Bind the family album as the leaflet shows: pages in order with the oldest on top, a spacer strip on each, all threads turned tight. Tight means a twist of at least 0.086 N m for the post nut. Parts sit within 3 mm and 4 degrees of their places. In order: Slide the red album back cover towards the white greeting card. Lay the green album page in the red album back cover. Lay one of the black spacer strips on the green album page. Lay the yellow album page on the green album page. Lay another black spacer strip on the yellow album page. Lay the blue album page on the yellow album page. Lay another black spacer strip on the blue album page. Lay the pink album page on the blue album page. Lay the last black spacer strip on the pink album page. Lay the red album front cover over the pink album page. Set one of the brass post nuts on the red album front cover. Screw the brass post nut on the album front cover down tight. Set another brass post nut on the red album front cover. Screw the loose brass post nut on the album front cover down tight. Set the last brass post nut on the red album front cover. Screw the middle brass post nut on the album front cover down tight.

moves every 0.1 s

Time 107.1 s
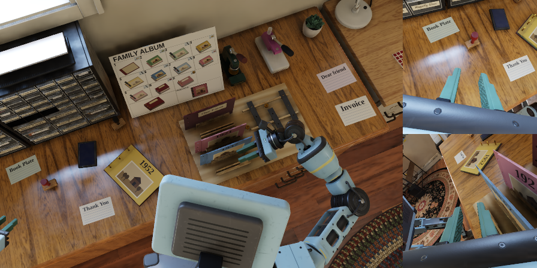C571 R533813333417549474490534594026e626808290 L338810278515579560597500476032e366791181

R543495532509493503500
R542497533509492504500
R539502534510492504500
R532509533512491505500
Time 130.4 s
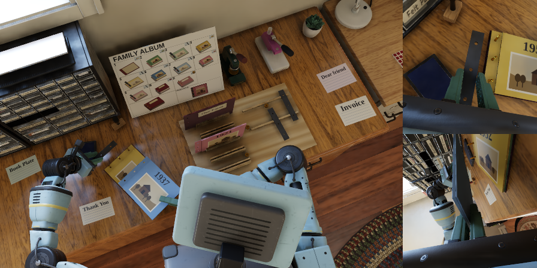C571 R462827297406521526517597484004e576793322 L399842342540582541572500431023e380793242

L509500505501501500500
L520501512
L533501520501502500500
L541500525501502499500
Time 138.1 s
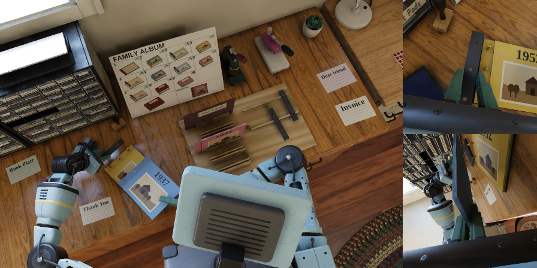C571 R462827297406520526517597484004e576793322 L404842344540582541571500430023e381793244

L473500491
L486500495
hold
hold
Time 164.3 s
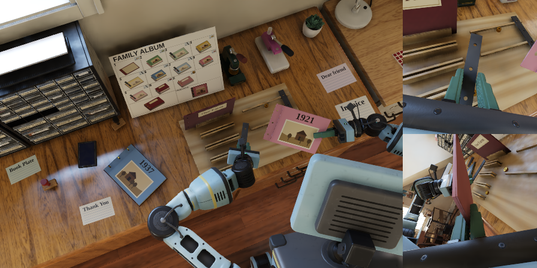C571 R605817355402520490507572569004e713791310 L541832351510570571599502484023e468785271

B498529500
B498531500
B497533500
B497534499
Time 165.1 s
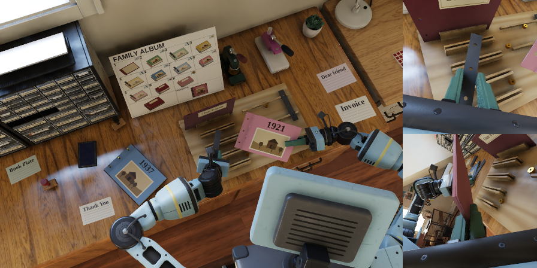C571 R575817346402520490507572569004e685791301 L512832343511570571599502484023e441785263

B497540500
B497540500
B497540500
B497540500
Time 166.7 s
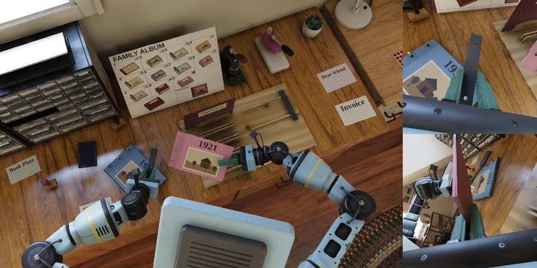C571 R514817328402520490507572569004e623791283 L450832325511570571599502484023e379785245

B498526500
B498524500
B498521500
B498519500
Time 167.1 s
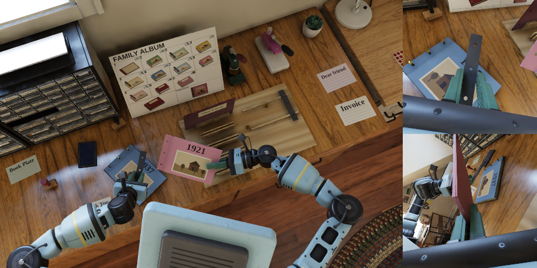C571 R503817325402520490507572569004e613791280 L440832322511570571599501484023e369785242

B499516500
B499513500
B499511500
B499508500
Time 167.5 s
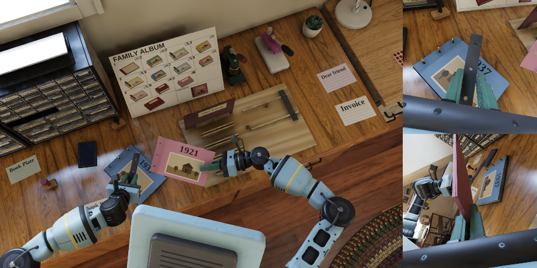C571 R498817324402520490507572569004e607791278 L435832320511570571599501484023e363785240

B500506500
hold
hold
hold
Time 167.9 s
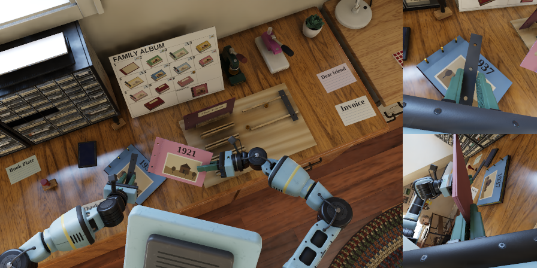C571 R496817323402520490507572569004e606791278 L433832320511570571599501484023e361785240

hold
hold
R499500499 L498500501500501500500
R494501495496503501500 L490501507500504500500
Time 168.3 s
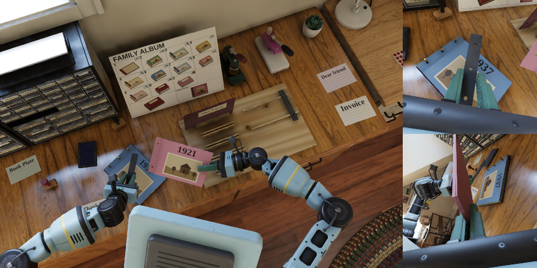C571 R496817323402520490507572569004e606791278 L433832320511570571599502483023e361785240

R488503491491505501500 L480503514499509500500
R482505486488507501500 L470505520498513500500
R479506483486509501500 L464505524499516500500
R480506484486509501500 L464504524499516500500e494492490
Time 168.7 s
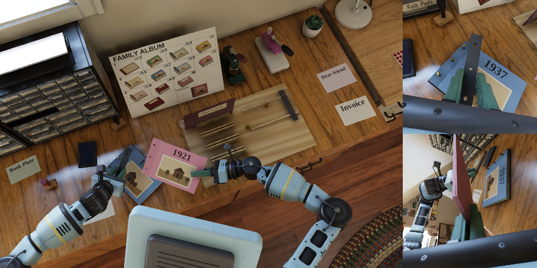C571 R489819318402517497513583555004e606793278 L421834328523571566594501466023e357785234

R481505485487508501500 L467503523499515500500e499493498
R482505486488508502500 L468503522499514500500e501500502
R483506486487508502500 L468505521499514501500e503509505
R482505486487508501500 L468503522500514501500e506521510
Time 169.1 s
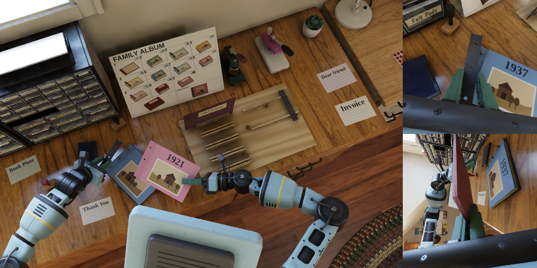C571 R482821313401515505516591538004e605796279 L409835337535572560586500449023e358785235

R481505485487508501500 L469506521500514501500e509526513
R480506484487508501500 L469510519499515500500
R480506483486509502500 L482512510499511500500
R479506482485509502500 L498517498500506500500
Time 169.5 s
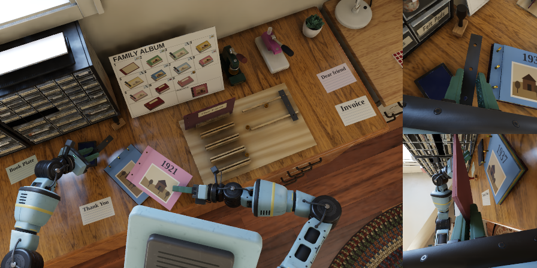C571 R473824305402516515518597514004e601802281 L396839345547573549573499431023e362794241

R478506482485509502500 L504514494
R478506482485509502500
R482506485487508501500
R487504489490506501500
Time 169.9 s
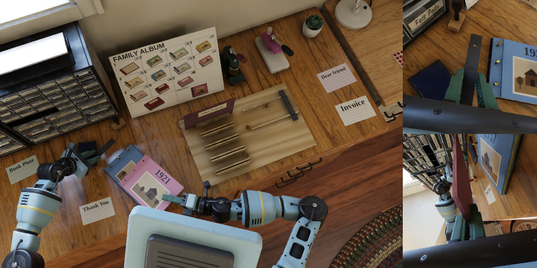C571 R464827298405518524516598490004e593814282 L397842344548573549572500430023e362795240

R492502493495504501500
hold
R500500500500500500500
hold
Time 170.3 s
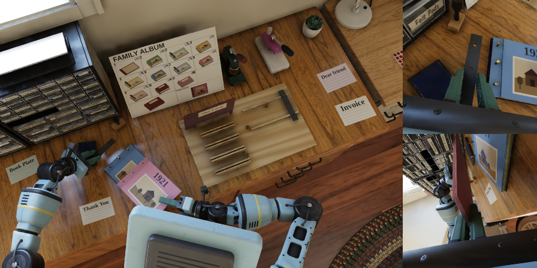C571 R462827296405519527515598485004e591817282 L397842344548573549572500430023e362795240

R500500500
L501500500
L510501498
L522502496
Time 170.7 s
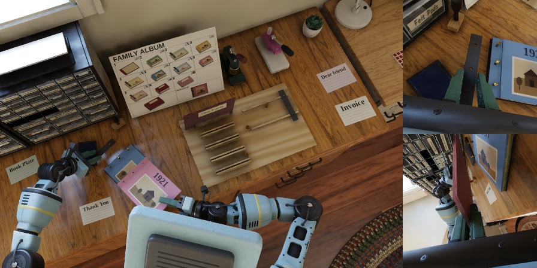C571 R462827296405519527515598485004e591816282 L399842343548573549572500430023e362795240

L530503495500500501500
L533503494
L529503495
L521505496
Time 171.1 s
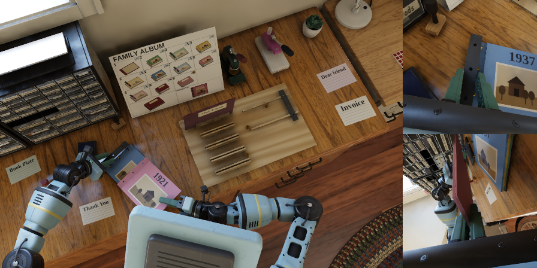C571 R462827296405519527515598485004e591816282 L410844341547574549572500430023e362794241

L512507497
L505509498
L502511499
L501513500
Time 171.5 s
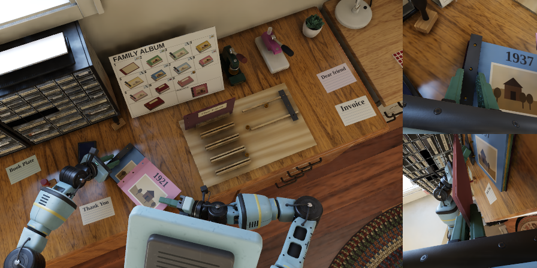C571 R462827296405519527515598485004e591816282 L415847340547573549572500430023e363796241

L500510500
hold
hold
R496501504 L500499500500500500510
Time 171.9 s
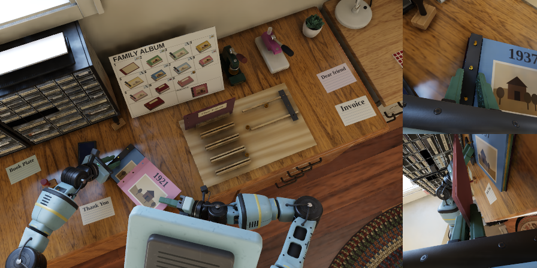C571 R462827296405519527515598485004e591816282 L415850340547573549572500430023e363797241

R491504508 L499498500500500500509
R486506512 L498489501
R484507515 L495480503
R482508518 L484477508498500501500
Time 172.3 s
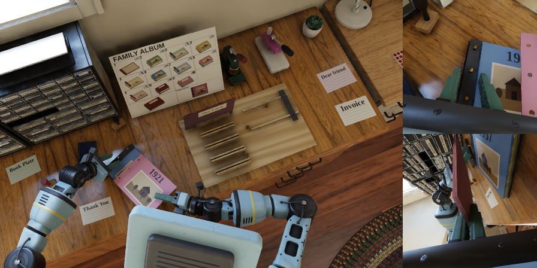C571 R457830301405519526515598485004e586818285 L414845341547573549572500430032e363795241

R481508519 L471482514497500502500
R482507517 L464486519497500503500
R484507515 L463490518497500503500
R488506512 L471491515497500503500
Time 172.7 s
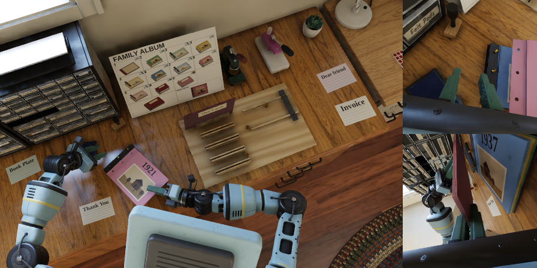C571 R449833309405519526515598485004e578818288 L400839348545577545572500430032e366793246

R492504508 L479494510
R496501504 L489497505
hold
L500500500
